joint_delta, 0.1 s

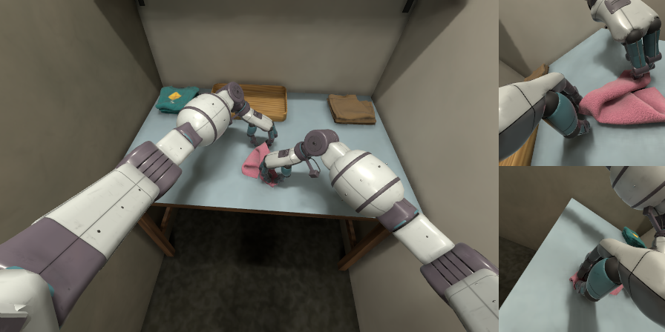R joints 43 30 -44 91 70 -65 -45, 638 -49 823, 2 5 -100, 21 98 5, 8, tips 22 47 150, 30 74 153, 6 77 153. L joints 65 9 -45 41 79 -72 -76, 821 7 831, 0 -6 -100, -3 100 -6, 28, tips 21 -34 153, 30 -82 155, 6 -83 154. Torso joints 554. Base. Camera 124 6 1528, 63 5 -78, 8 -100 0

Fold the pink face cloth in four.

R501499499499498499501492t501511497i500492498m500495499 L500501500502500500501493t500497500i500503500m500505500 B500500500
